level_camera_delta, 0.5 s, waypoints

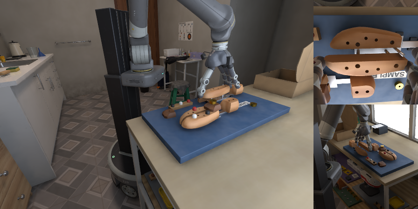R 266 246 650, 6 100 2, 91 -7 40, 151, tips 0 -90 176, 30 95 176, 0 85 178, -30 102 174. Base. Camera 343, -2 43 90, 100 5 0

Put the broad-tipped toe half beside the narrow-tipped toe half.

R499505503500500500485t500519505i500500500m500471506r500506495 B500500500
